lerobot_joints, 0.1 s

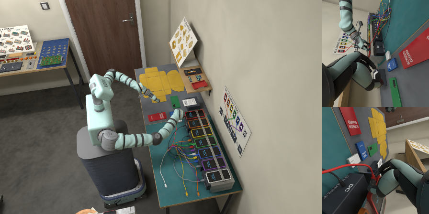R joints 75 19 -61 52 90 -47 -46, 650 37 130, 52 -3 -85, 4 100 -1, 3, tips 16 28 90, 16 48 92, 6 38 52. L joints 28 76 -39 121 50 -34 1, 485 260 145, 58 12 -81, -43 89 -17, 7, tips 15 -25 90, 15 -54 91, 6 -37 62. Torso joints 281. Base. Camera 196 -1119 1635, 15 65 -75, 97 -26 -3
{"right_j1.pos": 75.2, "right_j2.pos": 18.9, "right_j3.pos": -61.4, "right_j4.pos": 52.4, "right_j5.pos": 90.2, "right_j6.pos": -47.0, "right_j7.pos": -45.5, "right_grip.pos": 4, "right_thumb_x.pos": 15.7, "right_thumb_y.pos": 27.7, "right_thumb_z.pos": 89.8, "right_index_x.pos": 15.6, "right_index_y.pos": 48.4, "right_index_z.pos": 91.7, "right_middle_x.pos": 5.6, "right_middle_y.pos": 38.0, "right_middle_z.pos": 52.4, "left_j1.pos": 27.6, "left_j2.pos": 76.0, "left_j3.pos": -38.8, "left_j4.pos": 121.3, "left_j5.pos": 50.4, "left_j6.pos": -33.8, "left_j7.pos": 1.4, "left_grip.pos": 9, "left_thumb_x.pos": 14.9, "left_thumb_y.pos": -25.1, "left_thumb_z.pos": 90.4, "left_index_x.pos": 14.7, "left_index_y.pos": -53.5, "left_index_z.pos": 91.4, "left_middle_x.pos": 5.6, "left_middle_y.pos": -36.9, "left_middle_z.pos": 61.7, "t1.pos": 281.2, "forward.pos": 0.0, "left.pos": 0.0, "turn_left.pos": 0.0}

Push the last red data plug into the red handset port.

{"right_j1.pos": 75.3, "right_j2.pos": 18.6, "right_j3.pos": -61.2, "right_j4.pos": 51.7, "right_j5.pos": 90.5, "right_j6.pos": -47.0, "right_j7.pos": -46.1, "right_grip.pos": 0, "right_thumb_x.pos": 16.9, "right_thumb_y.pos": 44.2, "right_thumb_z.pos": 80.8, "right_index_x.pos": 18.5, "right_index_y.pos": 33.2, "right_index_z.pos": 81.7, "right_middle_x.pos": 5.6, "right_middle_y.pos": 38.0, "right_middle_z.pos": 52.3, "left_j1.pos": 27.7, "left_j2.pos": 75.9, "left_j3.pos": -38.9, "left_j4.pos": 121.3, "left_j5.pos": 50.5, "left_j6.pos": -33.8, "left_j7.pos": 1.3, "left_grip.pos": 10, "left_thumb_x.pos": 15.5, "left_thumb_y.pos": -24.8, "left_thumb_z.pos": 90.2, "left_index_x.pos": 14.8, "left_index_y.pos": -54.0, "left_index_z.pos": 91.3, "left_middle_x.pos": 5.6, "left_middle_y.pos": -36.9, "left_middle_z.pos": 61.9, "t1.pos": 281.1, "forward.pos": 0.1, "left.pos": 0.0, "turn_left.pos": 0.0}
